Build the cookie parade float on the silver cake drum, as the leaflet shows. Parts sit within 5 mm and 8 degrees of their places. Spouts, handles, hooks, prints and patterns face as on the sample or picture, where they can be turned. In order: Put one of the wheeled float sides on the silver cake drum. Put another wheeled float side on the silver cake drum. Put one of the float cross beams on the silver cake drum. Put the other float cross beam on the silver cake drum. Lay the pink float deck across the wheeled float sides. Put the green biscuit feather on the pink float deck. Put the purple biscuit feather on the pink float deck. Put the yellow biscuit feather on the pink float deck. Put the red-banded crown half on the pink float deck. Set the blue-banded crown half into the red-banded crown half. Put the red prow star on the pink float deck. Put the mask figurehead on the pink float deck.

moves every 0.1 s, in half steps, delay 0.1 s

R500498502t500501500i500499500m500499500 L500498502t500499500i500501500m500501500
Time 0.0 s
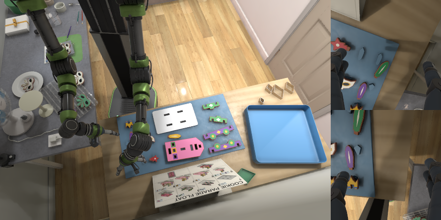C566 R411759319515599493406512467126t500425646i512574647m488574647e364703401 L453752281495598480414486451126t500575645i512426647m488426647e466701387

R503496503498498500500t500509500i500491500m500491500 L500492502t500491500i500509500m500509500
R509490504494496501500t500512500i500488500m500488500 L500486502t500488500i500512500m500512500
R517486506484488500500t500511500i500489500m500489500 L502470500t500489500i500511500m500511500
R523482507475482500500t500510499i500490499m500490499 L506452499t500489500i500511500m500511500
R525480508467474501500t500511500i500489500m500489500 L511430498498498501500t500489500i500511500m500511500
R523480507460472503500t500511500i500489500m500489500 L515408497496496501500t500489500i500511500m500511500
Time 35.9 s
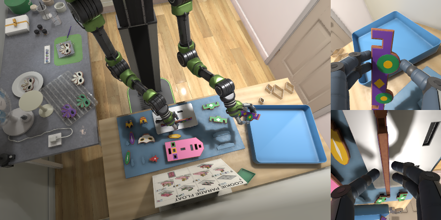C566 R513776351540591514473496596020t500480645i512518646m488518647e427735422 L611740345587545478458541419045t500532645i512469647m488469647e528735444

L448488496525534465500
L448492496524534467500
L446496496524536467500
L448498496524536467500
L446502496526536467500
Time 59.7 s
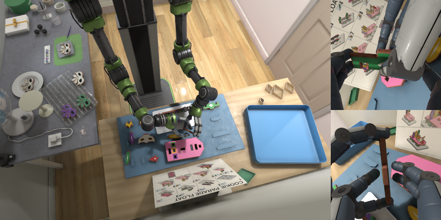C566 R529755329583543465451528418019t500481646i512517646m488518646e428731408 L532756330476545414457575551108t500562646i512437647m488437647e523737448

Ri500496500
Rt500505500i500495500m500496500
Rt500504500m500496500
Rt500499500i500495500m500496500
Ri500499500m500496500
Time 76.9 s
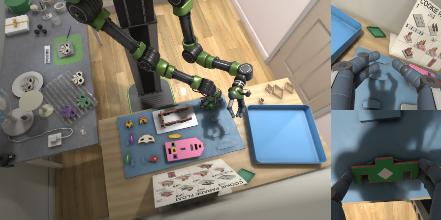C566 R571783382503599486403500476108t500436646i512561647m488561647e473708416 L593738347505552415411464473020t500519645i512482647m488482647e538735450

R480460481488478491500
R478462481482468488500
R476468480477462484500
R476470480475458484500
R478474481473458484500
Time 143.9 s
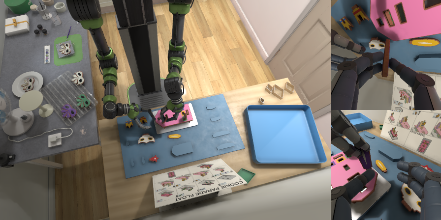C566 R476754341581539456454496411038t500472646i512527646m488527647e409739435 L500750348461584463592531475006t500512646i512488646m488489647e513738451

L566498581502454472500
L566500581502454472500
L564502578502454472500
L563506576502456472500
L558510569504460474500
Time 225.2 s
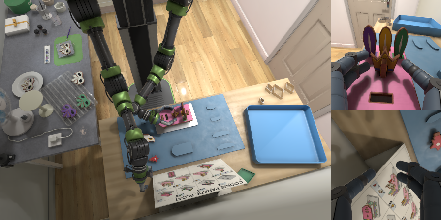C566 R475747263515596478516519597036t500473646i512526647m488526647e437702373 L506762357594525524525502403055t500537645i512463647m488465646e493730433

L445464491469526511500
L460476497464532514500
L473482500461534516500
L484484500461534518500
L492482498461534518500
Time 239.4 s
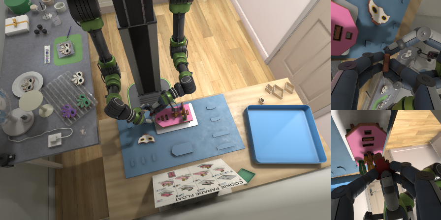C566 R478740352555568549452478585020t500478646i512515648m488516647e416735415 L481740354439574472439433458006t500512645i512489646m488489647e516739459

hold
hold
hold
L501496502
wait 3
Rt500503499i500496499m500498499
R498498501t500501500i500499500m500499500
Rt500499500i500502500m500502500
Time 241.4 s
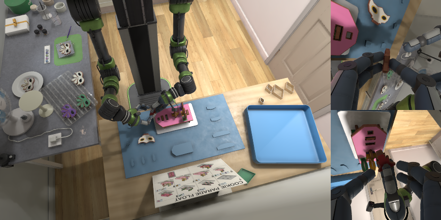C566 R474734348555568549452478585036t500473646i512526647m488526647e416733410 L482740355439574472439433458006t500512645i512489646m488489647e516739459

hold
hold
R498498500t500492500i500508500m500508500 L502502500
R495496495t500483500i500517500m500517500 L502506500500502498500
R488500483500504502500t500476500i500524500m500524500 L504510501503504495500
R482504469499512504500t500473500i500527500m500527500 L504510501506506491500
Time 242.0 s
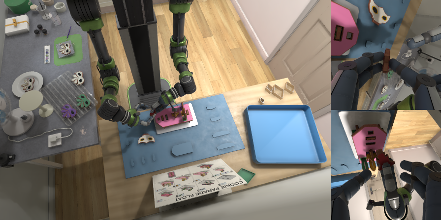C566 R473734347555568549452477585065t500458646i512540647m488540647e416733409 L482741354439575473438434458006t500512645i512489646m488489647e516739458

R480510461500524510500t500476500i500524500m500524500 L504512499509508486500
R479514456499536514500 L504514499512510482500
R479516456500544518500i500507499m500508499 L504516499513512478500
R481518459499548520500 L504516499514514476500
R483518459499550522500 L504516499516514475500
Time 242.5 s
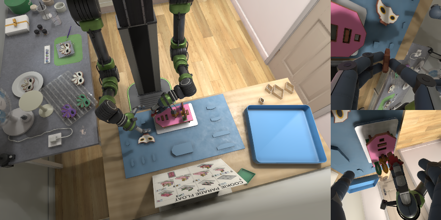C566 R469737338558573537474474593112t500435646i512564647m488564647e415733409 L483744354447583482428445458006t500512645i512489646m488489647e517738452

R483518459499550522500 L505516497516514473500
R485518460499550522500i500501500 L505518497516514473500
R485518460499550522500 L504518499516516473500
R485518460499550522500 L504518499516516475500
R485518460497550522500 L506518499516516475500
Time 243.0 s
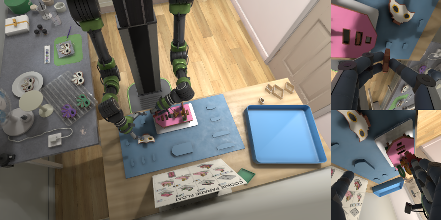C566 R466741330556581517510473596113t500434646i512565647m488565646e417733410 L484748354461592497416463461006t500512645i512489646m488489647e516736443

R485518460497550520500 L504518499516516473500
R485520460497550520500 L504518499516514473500
R485520458499550522500 L504518499516514473500
R485520458499550522500 L502518499516514475500
R487518458499550522500 L502518499516516475500
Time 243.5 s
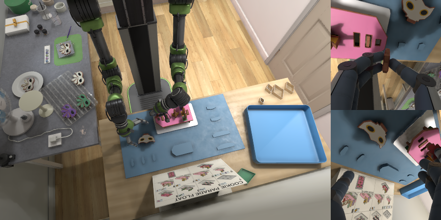C566 R463745321546589499545477586113t500434646i512565647m488565646e420732408 L486752353478597510407483466006t500512645i512489646m488489647e515733434

R487520460499550522500 L502520499516516475500
R487520460499550522500 L502520499514514475500
R487520458499550522500 L502520500514514476500
R487520458499550522500 L502520500510510482500
R487520458497550522500 L501520502
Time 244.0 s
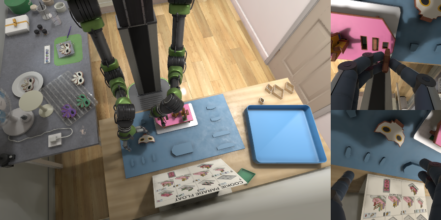C566 R460750312531594486574486566113t500434646i512565647m488565646e424730404 L486756353495598521403501475006t500512645i512489646m488489647e512730427

R487520458497546520500 L500516502
R487518458498542518500 L501512502
R487518460499532514500
R489516467500522510500 L500502502
R493510478
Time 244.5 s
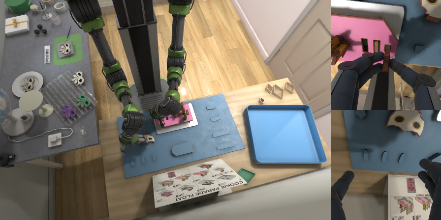C566 R457754303515597479589496545113t500434646i512565647m488565646e429725397 L487759353498597522403503476006t500512645i512489646m488489647e512730427

hold
R497500497
hold
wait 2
L500502502
L500506502500502498500
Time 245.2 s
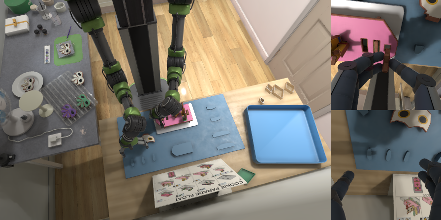C566 R456755302514597479590497543113t500434646i512565647m488565646e429725396 L486759353498597522403503476006t500512645i512489646m488489647e512730427

L500512502
L500516502
L500514502500500498500
L500512502
hold
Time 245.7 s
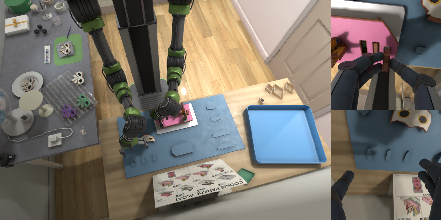C566 R456755302514597479590497543113t500434646i512565647m488565646e429725396 L486761353499597523403504477006t500512645i512489646m488489647e512730427

hold
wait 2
L500500502
L500502502
L500504502
L501506502
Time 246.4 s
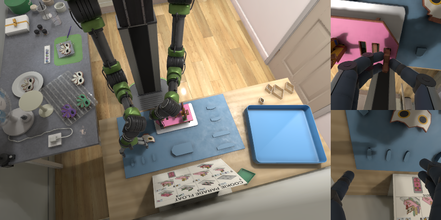C566 R456755302514597479590497543113t500434646i512565647m488565646e429725396 L486762353499597523403505476006t500512645i512489646m488489647e512730428

L501506502
L500506502
L500504502
hold
hold
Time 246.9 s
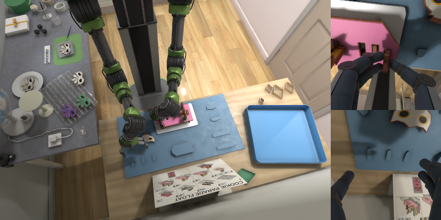C566 R456755302514597479590497543113t500434646i512565647m488565646e429725396 L486764353499597523403505476006t500512645i512489646m488489647e512730428

hold
L500498502t500497499i500502499m500504499
Lt500499500i500501500m500501500
L500496500t500501500i500499500m500499500
Lt500502500i500498500m500498500
L500494500t500503500i500497500m500497500
L502490500t500504500i500496500m500495500
L508474494t500504500i500495500m500495500
L516458483498500500500
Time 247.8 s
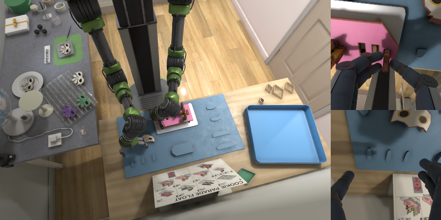C566 R456755302514597479590497543113t500434646i512565647m488565646e429725396 L487763353499597523403505477014t500517645i512485646m488485647e512730427

L537444465488496499500
R501500504 L561438450476494497500
R506504512500502500500 L582440437464492494500
R513512525502506500500 L596446432457490492500
R524526549505516503500 L603454429454488494500
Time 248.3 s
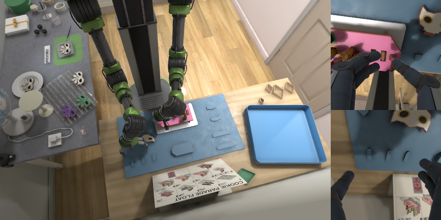C566 R457755302514597479590497543113t500434646i512565647m488565646e429725397 L496753344500599511404503473019t500519645i512482646m488482647e515728423

R535540570509528506500 L607458428452488493500
R543554588510538509500 L609462427450488493500
R548562595512542509500 L611464427451488491500
R544564586512538509500 L609468429453488491500
R537562570511532507500 L604470434457488492500
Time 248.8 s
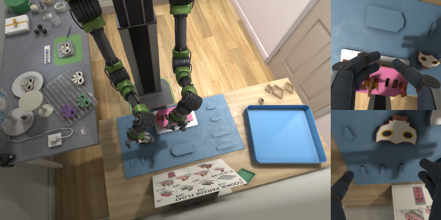C566 R464764316506598483597498523113t500434646i512565647m488565646e433727402 L517745328505598479406497465019t500519645i512482646m488482647e521728424

R522550546 L585476444466492494500
R513536525 L563482457479494495500
R504520511502504500500 L537488474
hold
L505496497498500500500
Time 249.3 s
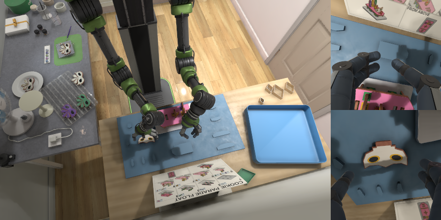C566 R468772324501599486599500512113t500434646i512565647m488565646e435727404 L531741318509592463408494462019t500519645i512482646m488482647e525727423

hold
hold
hold
R500504500
R498514500
R499530498
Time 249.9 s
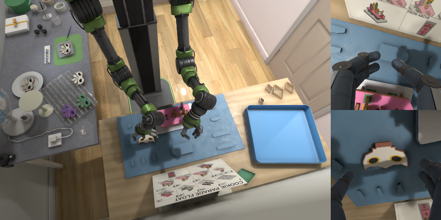C566 R468773324501599487599500512113t500434646i512565647m488565646e435727404 L532741318509592462408493462019t500519645i512482646m488482647e525727423

R499546496
R499550496
R499546496
R499534496
R500522498
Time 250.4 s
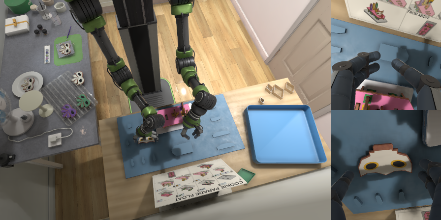C566 R468781322501599487599500512113t500434646i512565647m488565646e435727403 L532741318509592462408494462019t500519645i512482646m488482647e525727423

R500512500
hold
hold
hold
hold
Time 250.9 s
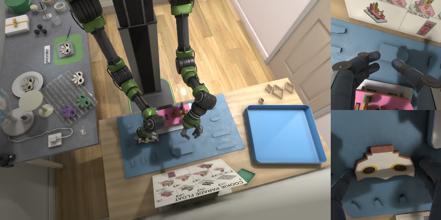C566 R468784322501599487599500512113t500434646i512565647m488564646e435726403 L532741318509592462408494462019t500519645i512482646m488482647e525727423

Rt500504500i500495500m500495500
hold
Rt500504500i500495500m500495500
Rt500504499i500495500m500494500
Ri500495500m500494500
Rt500504500i500495500m500494500
Rt500499500i500495500m500500501
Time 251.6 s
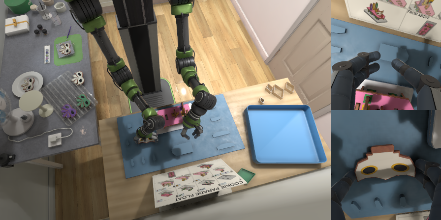C566 R468784322501599487599500512100t500440645i512556647m488557646e435726403 L532741318509592462408494462019t500519645i512482646m488482647e525727423

Ri500495500
Rt500504500i500499500m500497500
Rt500508501i500498500m500494500
R498496501
R498492501i500496500
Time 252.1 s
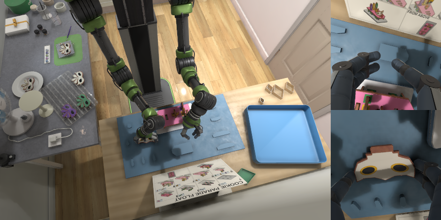C566 R468784322501599487599500512098t500441645i512555646m488556646e435726403 L532741318509592462408494462019t500519645i512482646m488482647e525727423

R500482500494500499500i500496501
R502472500487496495500
R504466501478492491500
R506468501468486487500
R508470502461484483500
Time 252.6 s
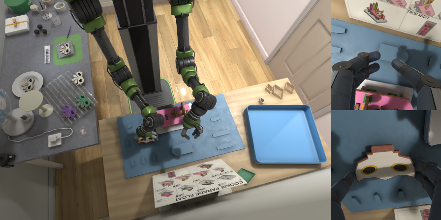C566 R469780322505598480599498515097t500441645i512555647m488556646e432729407 L532741318509592462408494462019t500519645i512482646m488482647e525727423

R508470502455482479500
R508466500454482479500
R508462500454480479500
R508458500454480479500
R511454498454480479500
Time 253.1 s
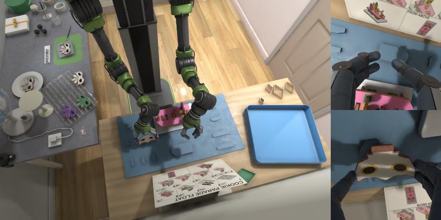C566 R471774321521586454596492528097t500441645i512555647m488556646e423736421 L532741318509592462408494462019t500519645i512482646m488482647e525727423

R511452498454480479500
R511448498454478479500
R511446498454478479500
R513446499454476479500
R515446499455476479500
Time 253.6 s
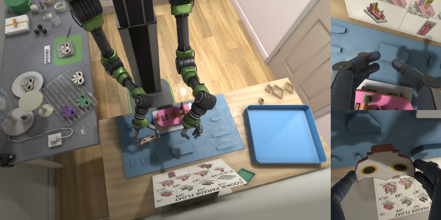C566 R473764319539565435589490544097t500441645i512555647m488556646e415739433 L532741318509592462408494462019t500519645i512482646m488482647e525727422

R516448502458474478500
R519450504458472478500
R522454509460470478500
R525458514461468481500
R528462521463466481500
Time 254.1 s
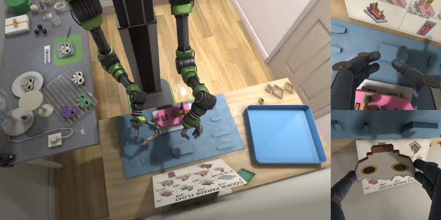C566 R478754319559539429579493562097t500441645i512555647m488556646e408739441 L532741318509592462408494462019t500519645i512482646m488482647e525727422

R531466528465464482500
R531472534470462481500
R532478540472460481500
R532484546475458482500
R533490553477456482500
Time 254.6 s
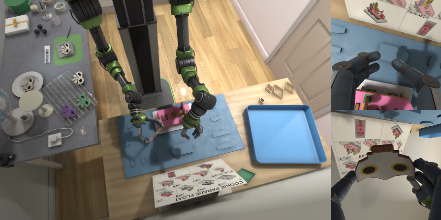C566 R484747325578516440561500579097t500441645i512555647m488556646e405739446 L531741318509592462408494462019t500519645i512482646m488482647e525727422

R532496559481454483500
R530502564483452484500
R529506568486452482500
R527510570490450483500
R525514571493450484500
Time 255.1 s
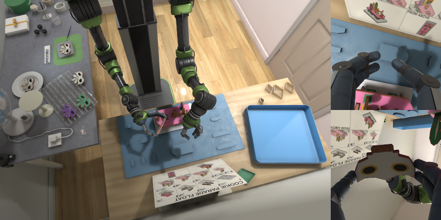C566 R491747336594500465534505594097t500441645i512555647m488556646e404739448 L531741318509592462408494462019t500519645i512482646m488482647e525727422

R523520571497448487500
R521522569501448488500
R518524564503446488500
R516526555507446489500
R512532546508450492500
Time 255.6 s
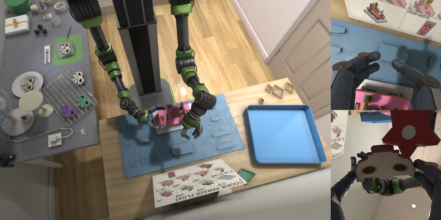C566 R496750350600491499501505600097t500441645i512555647m488556646e406739445 L531741318509592462408494462019t500519645i512482646m488482647e525727422

R508538535510456492500
R502538525507466496500
R500532516505478497500
R500522508
hold
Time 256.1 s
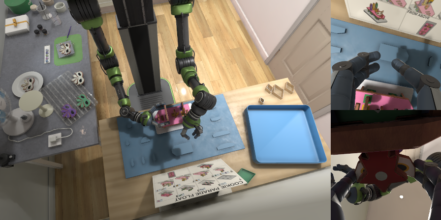C566 R497757356596486523477500597097t500441645i512555647m488556646e409739438 L532741318509592462408494462019t500519645i512482646m488482647e525727422

hold
R500500502
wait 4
R499500504
R497502503500498502500
R497506503499498504500
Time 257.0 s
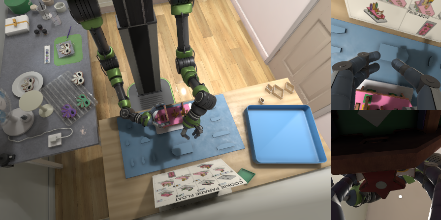C566 R497758357596486524476500597097t500441645i512555647m488556646e410739437 L531741318509592462408494462019t500519645i512482646m488482647e525727422

R497508503497498505500
R497508503496498507500
R499510504
R499512504
R499512504500500502500
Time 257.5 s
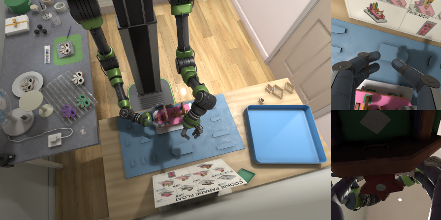C566 R497761357596490525474500597097t500441645i512555647m488556646e410739437 L531741318509592462408494462019t500519645i512482646m488482647e525727422

hold
R500506502
hold
hold
hold
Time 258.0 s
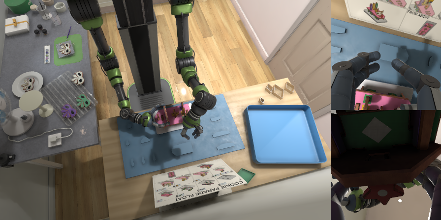C566 R497762357596491525475500597097t500441645i512555647m488556646e410739437 L532741318509592462408494462019t500519645i512482646m488482647e525727422

hold
R500502502
R500504502
R500508502
hold
R499506504
hold
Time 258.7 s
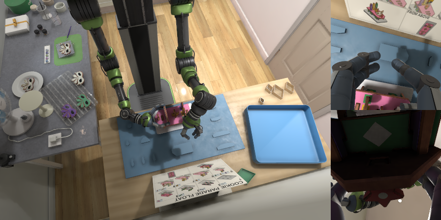C566 R497763357596491525475500597097t500441645i512555647m488556646e410739436 L531741318509592462408494462019t500519645i512482646m488482647e525727422

hold
hold
R498498501
R498494501
R498486501
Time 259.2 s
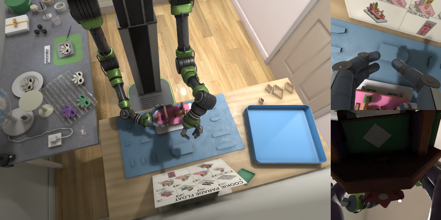C566 R497763357596491525475500597097t500441645i512555647m488556646e410739436 L532741318509592462408494462019t500519645i512482646m488482647e525727422

R500478502
R500476502
R500478502
hold
hold
